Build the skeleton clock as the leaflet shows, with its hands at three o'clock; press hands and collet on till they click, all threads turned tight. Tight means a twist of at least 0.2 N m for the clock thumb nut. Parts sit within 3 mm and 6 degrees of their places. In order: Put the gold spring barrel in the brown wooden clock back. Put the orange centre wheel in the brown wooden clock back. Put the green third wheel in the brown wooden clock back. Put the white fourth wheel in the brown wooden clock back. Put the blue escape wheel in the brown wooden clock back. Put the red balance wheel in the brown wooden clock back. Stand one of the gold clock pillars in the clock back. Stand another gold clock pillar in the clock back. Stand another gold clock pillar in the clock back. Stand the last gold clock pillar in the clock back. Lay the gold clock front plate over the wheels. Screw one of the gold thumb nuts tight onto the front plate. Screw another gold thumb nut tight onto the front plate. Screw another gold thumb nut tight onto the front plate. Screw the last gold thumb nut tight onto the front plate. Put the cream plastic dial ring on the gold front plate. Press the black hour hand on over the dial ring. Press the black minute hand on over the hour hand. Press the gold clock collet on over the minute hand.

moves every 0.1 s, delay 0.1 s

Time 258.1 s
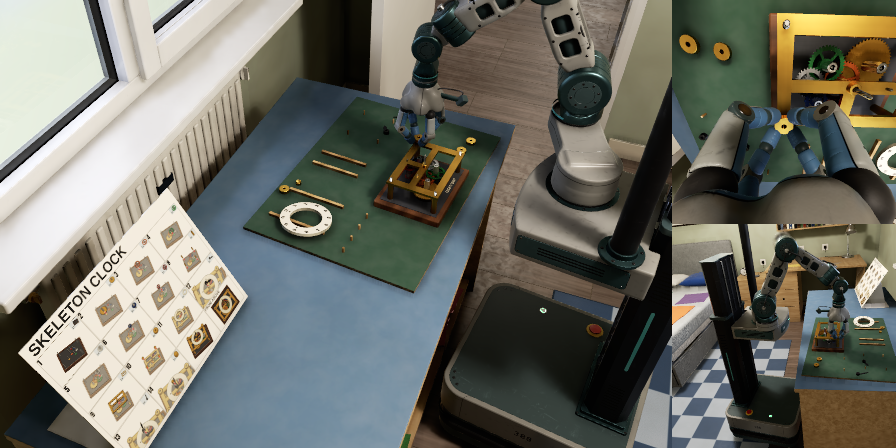C544 R556761597500600500403500476019t500481657i519500657m500519657r481500657e615650582

R501500500500556500500
R502499500500556500500
R502500500500556500500
R502500500500556500500e489507505
R502499500500555500500
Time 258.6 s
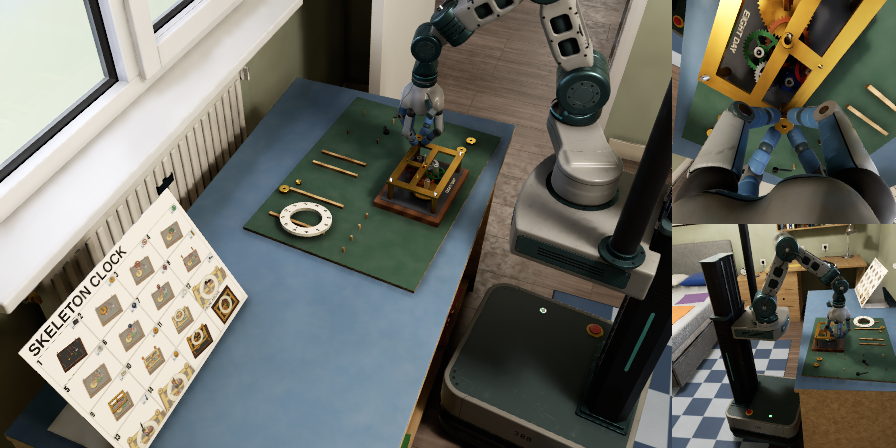C544 R556761597500600500428500570019t500481657i519500657m500519657r481500657e614649582

R502499500500555501500
R502500500501556500500
R502499500501556500500
R502499500500556500500
R502499500500556500500
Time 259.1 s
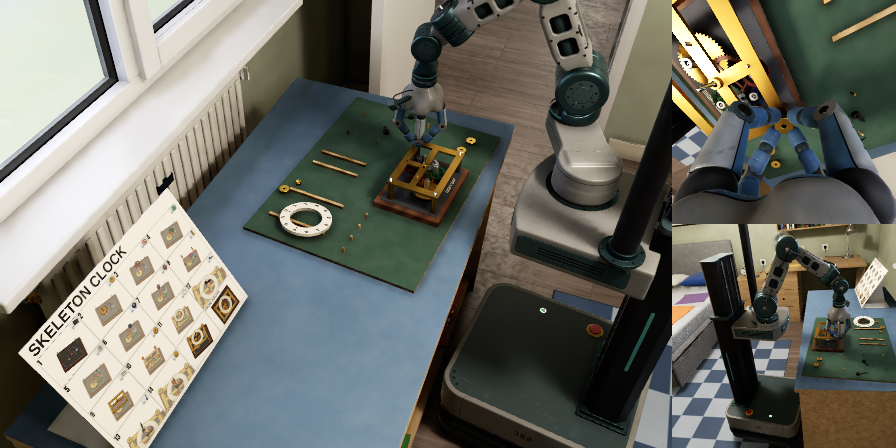C544 R556761597500600500522500598019t500481657i519500657m500519657r481500657e614649582

R502499499500556500500e487507505
R502499499500556500500
R502499499500555500500
R502499499501551500500
R502499499501533500500
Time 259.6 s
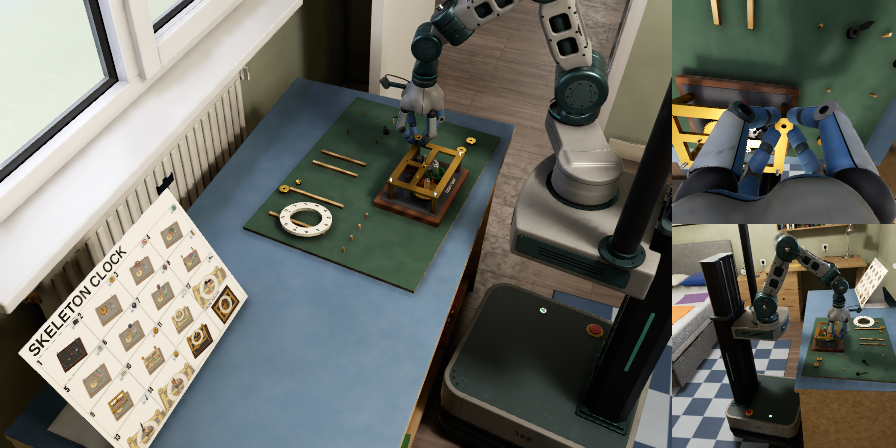C544 R556761597500600499595500533019t500481657i519500657m500519657r481500657e614649582

R502499499500513500500
hold
Rt500505498i493500497m500493497r507500497
R502499499500498500500t500504499i495500498m500495498r505500498
R502497499500492500500t500501499i498500499m500498499r502500499
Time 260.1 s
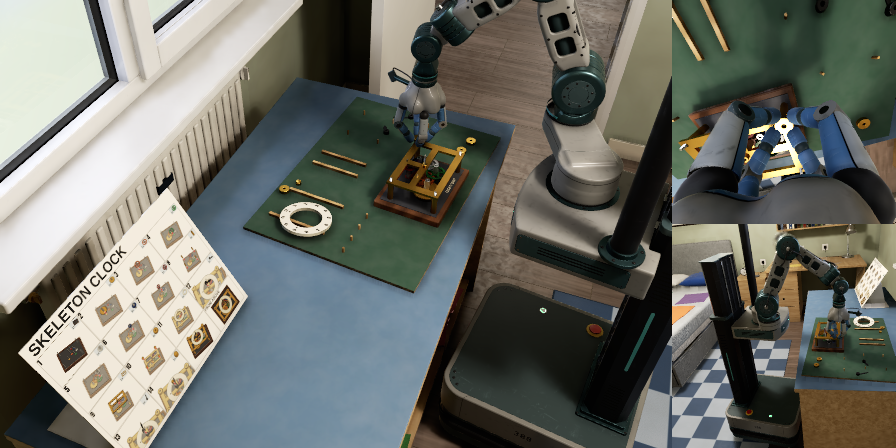C544 R556761597500600500600500503019t500481657i519500657m500519657r481500657e614648582

R502495499500482500500t500499500i501500500m500501500r499500500
R502495499500467500500t500497500i503500500m500503500r497500500
R501497499500455501500t500496500i504500500m500505500r496500500
R501500499500449501500m500504500
R501501499500447500500
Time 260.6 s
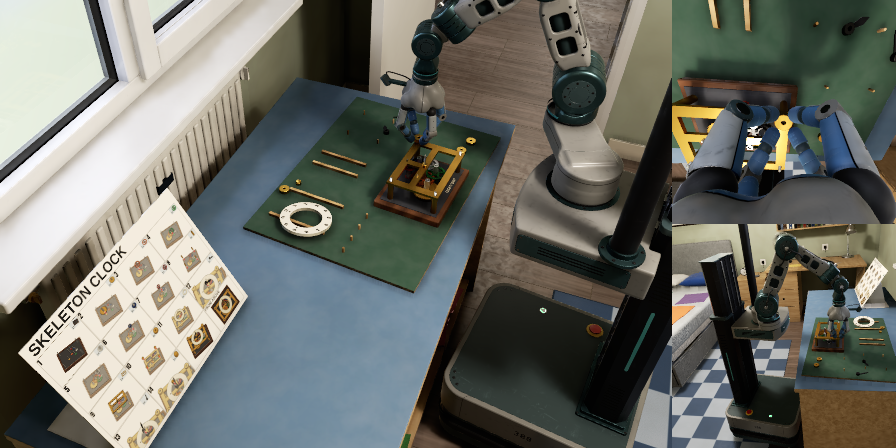C544 R556759597500600500589500546025t500477658i522500657m500522657r478500657e615648582

R501501499500447500500t500499500i502500500e488509505
R501500499500447500500t500499500m500501500r499500500
R502500499500447500500r499500500
R501500499500447500500
R501501499500447500500
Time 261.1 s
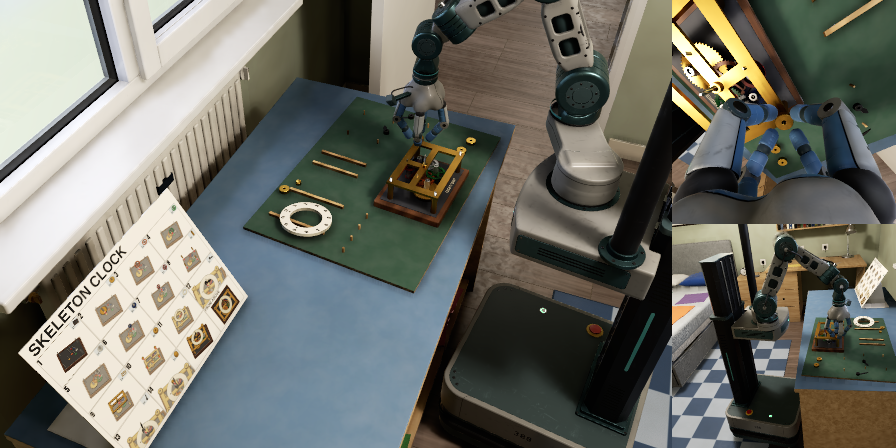C544 R556759597500600500512500599031t500475658i525500657m500525657r475500657e615649582

R502501499500447500500
R501501499500447500500
R501500499500447500500
R501500499500447500500
R501500499500448500500e490510505
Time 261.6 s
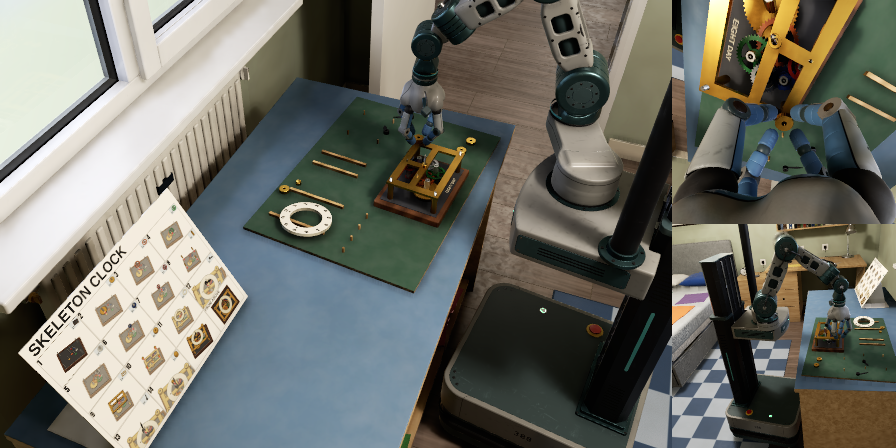C544 R556759597500600500424500565031t500475658i525500657m500525657r475500657e615649582

R501501499500448500500
R502500500500447500500
R501500499500447500500
R501500499500447500500
R502500499500447501500
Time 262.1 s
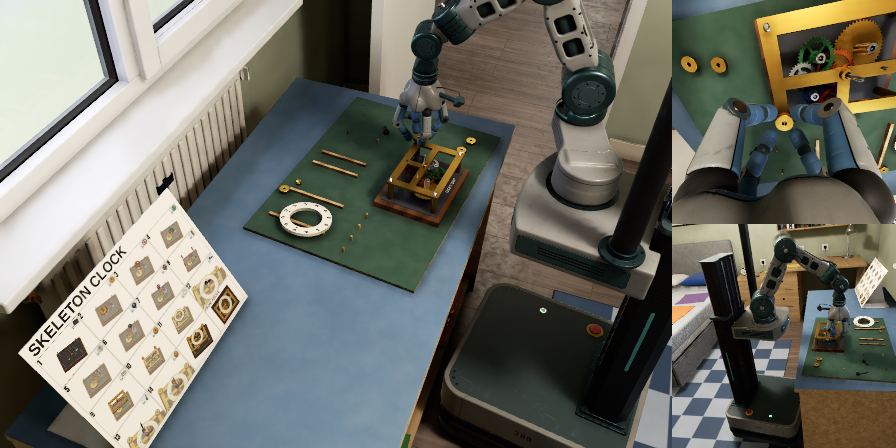C544 R556759597500600500401500484031t500475658i525500657m500525657r475500657e616650582

R501501499500447500500
R501501499500448500500
R501501499500448500500
R501500500500447500500
R501500500500447500500
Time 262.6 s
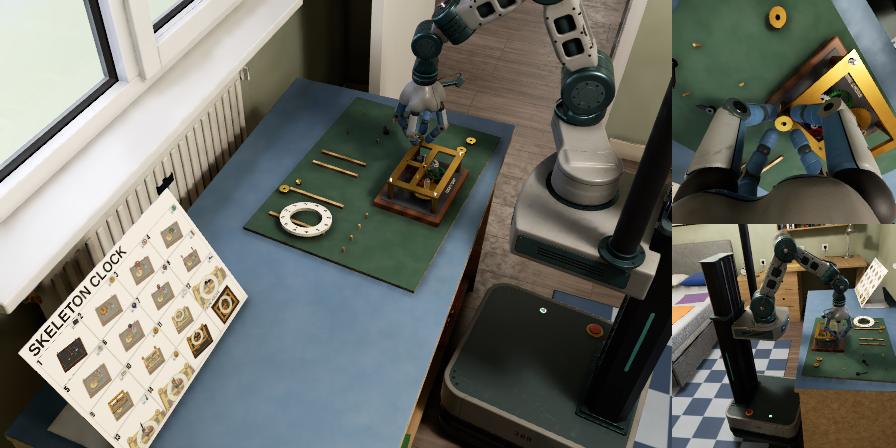C544 R556759597500600500466500406031t500475658i525500657m500525657r475500657e616650582

R501500499500447501500e491507504
R502500499500447501500
R502500499501447500500
R501501499501451500500
R501501498500469500500
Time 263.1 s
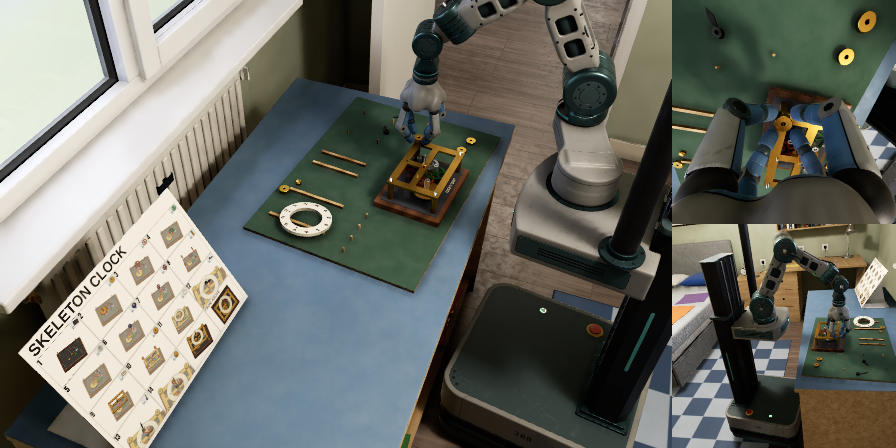C544 R556759597500600500558500419031t500475658i525500657m500525657r475500657e617650582

R502500499500488500500
R501500499
hold
R501501499500499500500t500505500i496500500m500496500r505500500
R501503499500492500500
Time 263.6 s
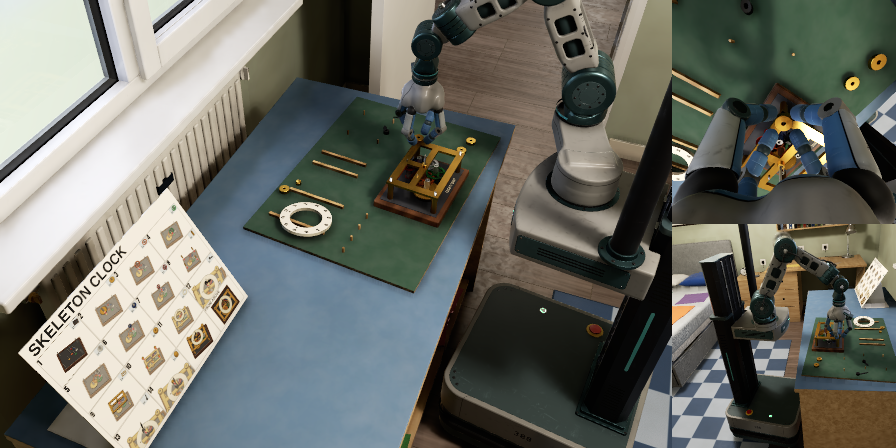C544 R556759597500600500579500438031t500475658i525500657m500525657r475500657e616650582

R501505499500487501500t500505500r505500500
R502504499500491501500t500506500i496500500m500496500r505500500
R502502500500501500500t500506500i496500501m500496501r505500500
R502501499500523500500t500500499i496500500m500496500r500500499
R502501499500544500500t500503498i498500499m500497499r504500498e487509505
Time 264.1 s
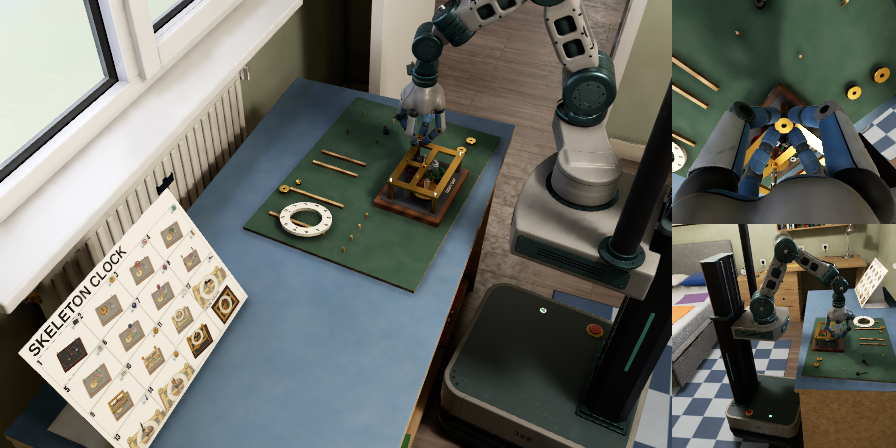C544 R556760597500600500585500447021t500481659i520500658m500521658r480500658e616651582

R502501499500554500500t500506497i493500496m500493496r509500496
R502501499500556500500t500510496i489500494m500489494r513500494
R501501499500556500500i489500494m500488494r514500494
R502500499500556500500
R502500499500556500500
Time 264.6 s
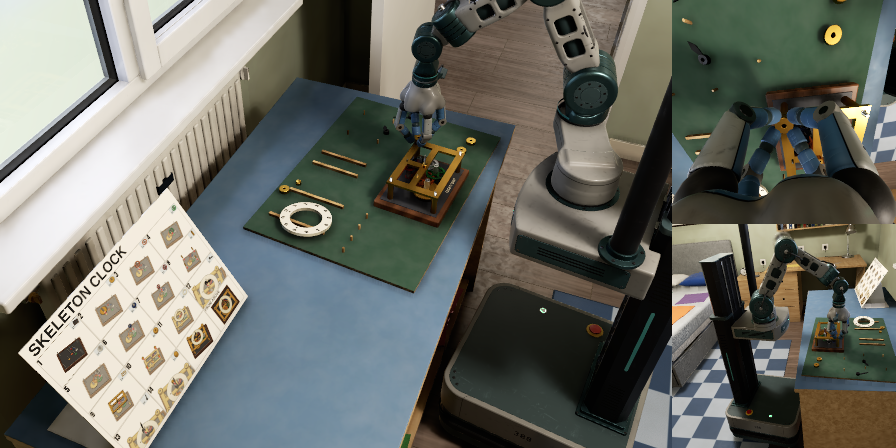C544 R556761597500600500510500401019t500482658i519500657m500519657r481500657e616651582

R501500499500556500500
R501500499500555500500
R501500499500555500500e487509505
R501500499500556500500
R502500499500556500500
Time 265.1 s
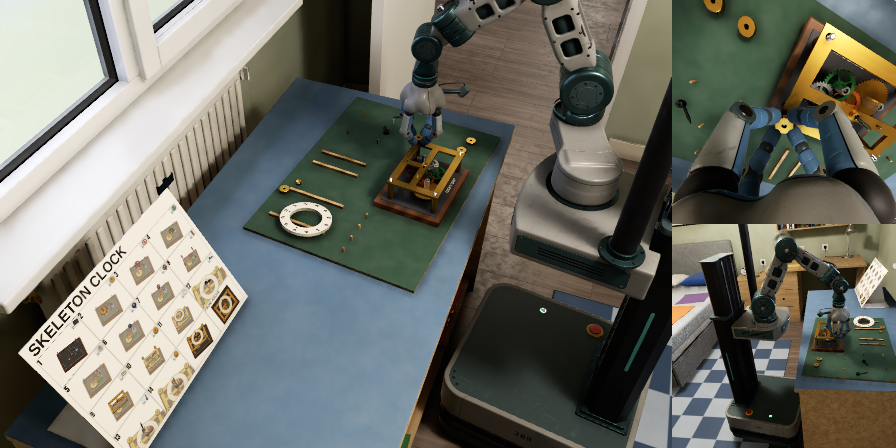C544 R556761597500600500421501439019t500482658i519500657m500519657r481500657e615650582

R501500499499555500500
R501500499500555501500
R501500500500556501500
R501500500500556500500
R501500500500556500500
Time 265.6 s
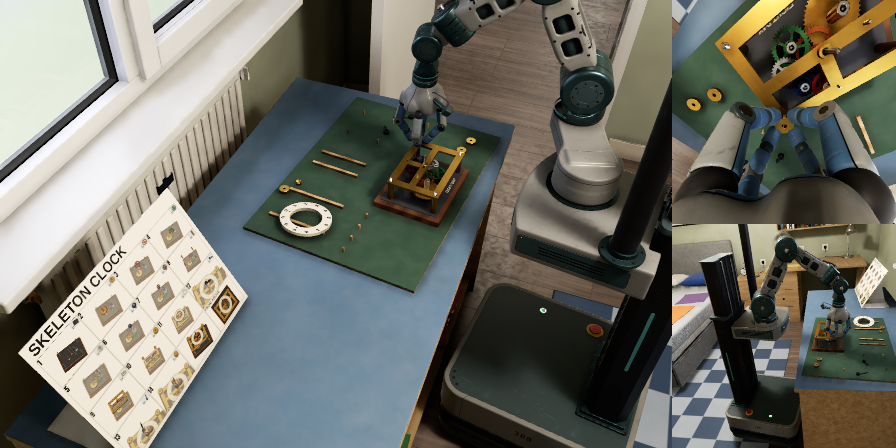C544 R556761597500600500407500536019t500482658i519500657m500519657r481500658e615650582

R501500500500556500500
R501500499500555500500e488508505
R501500500500555501500
R502500500500556501500
R501500500500556500500
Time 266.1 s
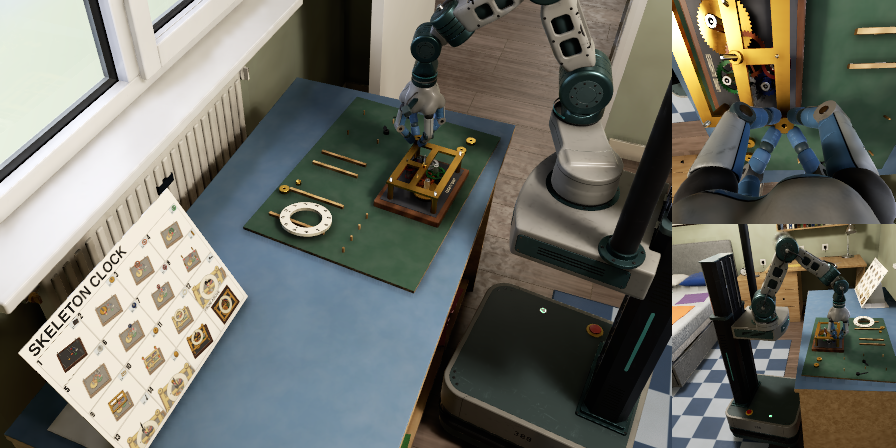C544 R556761597500600500481500598019t500482658i519500657m500519657r481500658e615650582

R502500500500556500500
R502500500501556500500
R502500500501556500500
R502500500500555500500
R502500500500555500500e488507505
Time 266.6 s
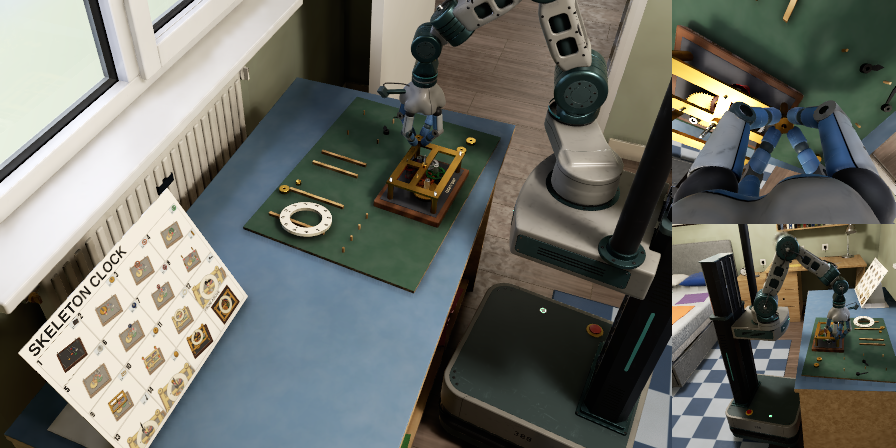C544 R556761597500600500574500567019t500482658i519500657m500519657r481500658e614649582

R502500500500552500500
R502500499501533500500
R502500499501513500500
hold
hold
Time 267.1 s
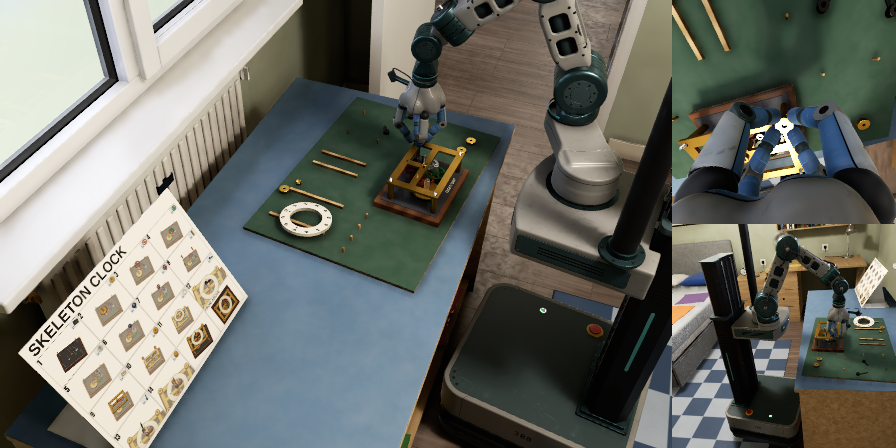C544 R556761597500600500600500504019t500482658i519500657m500519657r481500658e614649582

R502497500500491500500t500506497i492500496m500491495r509500495
R502495500500481500500t500502499i497500499m500497499r503500499
R502495500500467500500t500499500i501500500m500501500r499500500
R502495499500454500500t500497500i503500500m500503500r497500500
R502498499500448500500t500496500i506500500m500505500r496500500
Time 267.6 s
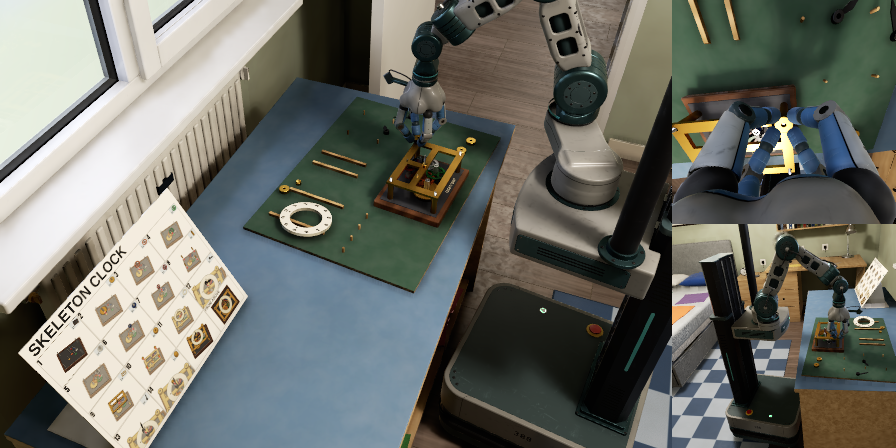C544 R556760597500600500596500529021t500480658i520500657m500520657r480500658e615649582

R501500499500447500500t500494499i507500500m500506500r494500499
R501501499500447500500i503500500m500504500r496500499
R501501499500447500500t500498499
R501501499500447500500
R501500499500447500500t500501500e489510505
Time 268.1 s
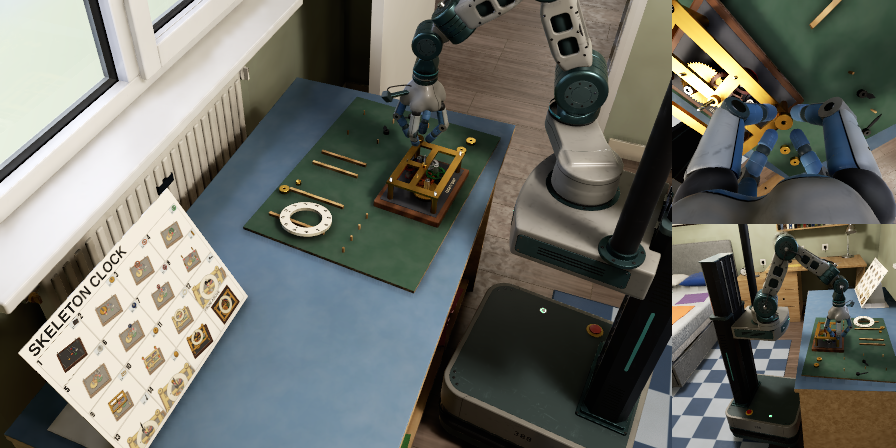C544 R556759597500600500530500595033t500474657i525500657m500526657r474500657e615648582

R501500499500447500500
R502500499500447500500i501500500
R501500499500448500500
R501501499500448500500
R501500499500447500500
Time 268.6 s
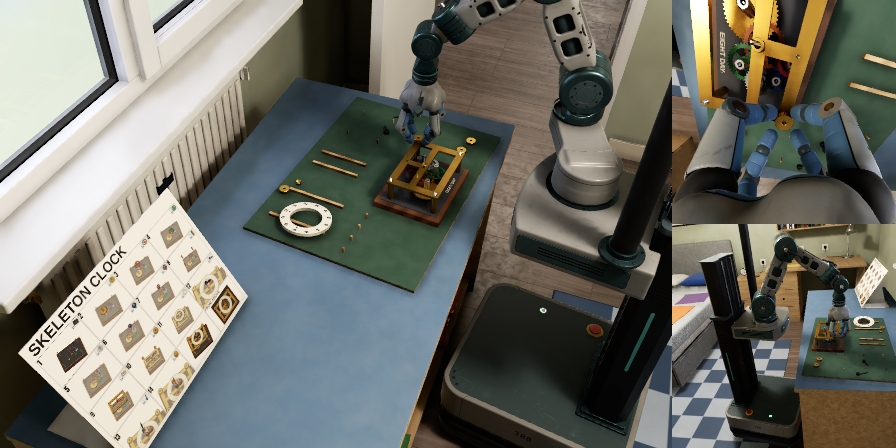C544 R556759597500600500439500579032t500475657i525500657m500526657r474500657e616649582

R501500499500447500500
R501500499500447500500
R502501499500447500500
R501501499500447500500
R501500499500447500500e488510505
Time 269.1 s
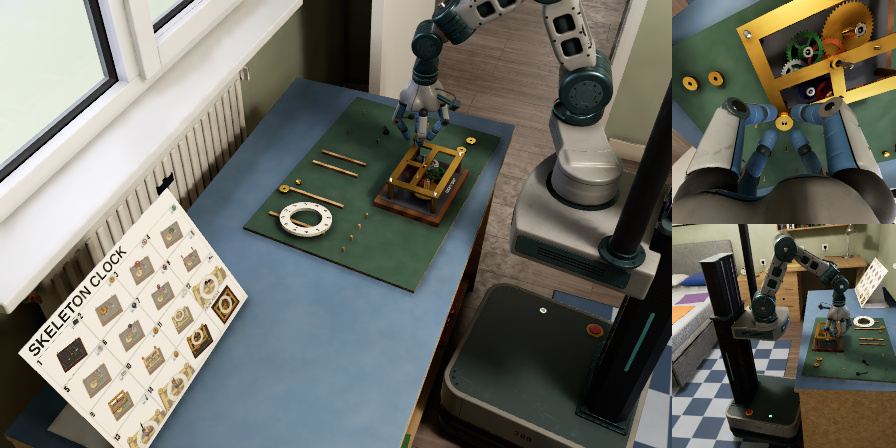C544 R556759597500600500400500494032t500475657i526500657m500526657r474500657e616649582

R501500500500448500500
R502501499500448500500
R501501499500447500500
R501500499500447500500
R502500499500447501500
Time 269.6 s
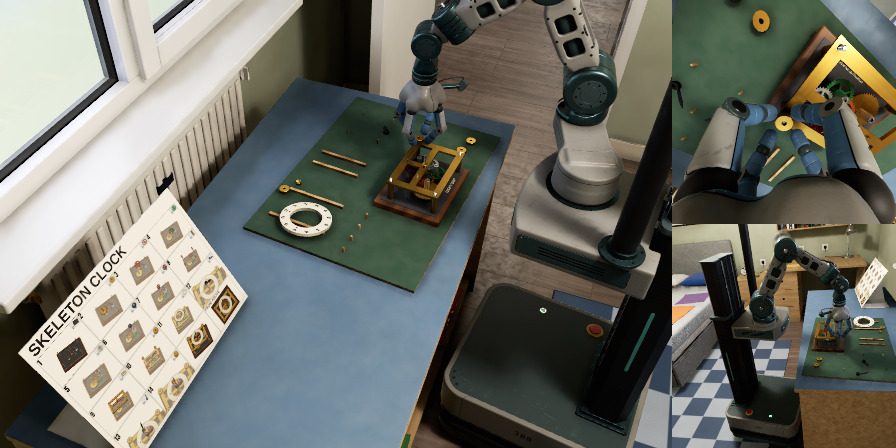C544 R556759597500600500449500414032t500475657i526500657m500526657r474500657e616650582

R501500499500447501500
R501500499500447500500
R501500499501447500500
R501501499501447500500e490509503
R502501499500451500500
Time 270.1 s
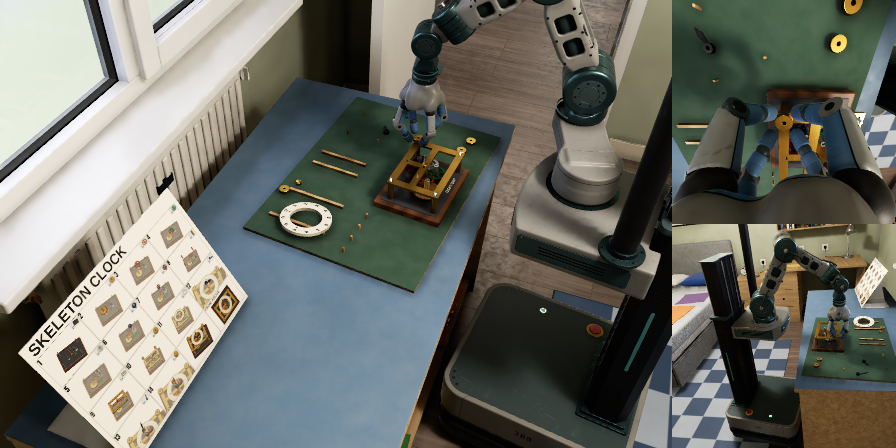C544 R556759597500600500542500409032t500475657i526500657m500526657r474500657e616650582

R502500499500469500500
hold
hold
hold
R502504500500492500500t500504500i496500500m500495500r504500500
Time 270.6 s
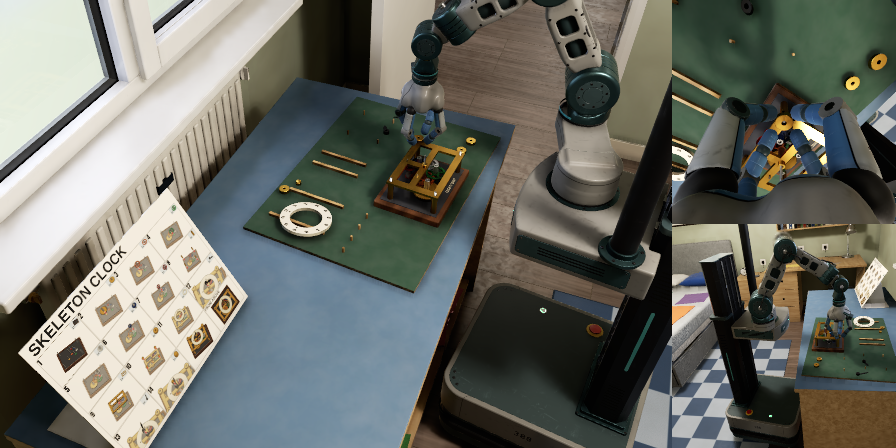C544 R556759597500600500579500438032t500475657i526500657m500526657r474500657e617651582

R502506499500485500500
R501505499t500504500
R501502499500502501500t500504500i496500500m500495500r504500500
R501500499500523501500t500504500m500495500r504500500
R501500499500543500500t500502500i496500500m500495500r504500500
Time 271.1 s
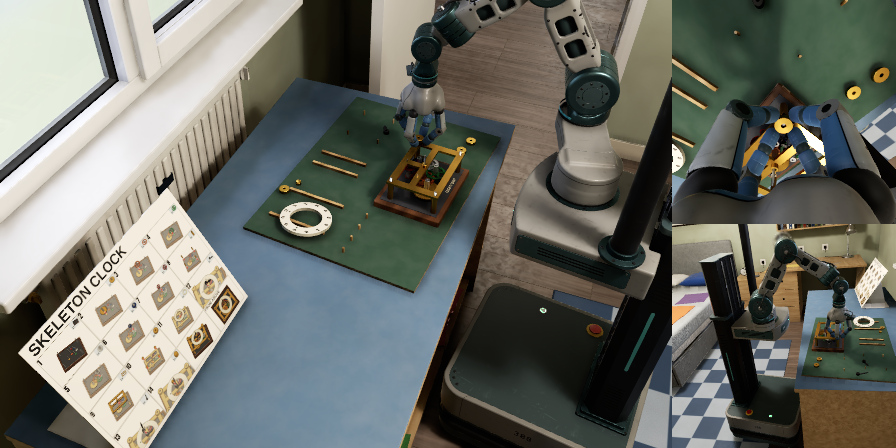C544 R556761597500600500585500447023t500479657i522500657m500521657r478500657e616651582

R501501500500554500500t500499500i496500501m500500499r499500501
R501501500500556500500t500502499i499500499m500496498r502500499
R502501500500556500500t500506498i495500497m500492496r506500497
R501501499500556500500t500509496i491500495m500486494r512500494
R501500499500556500500t500509496i489500494m500485493r514500493e489506504
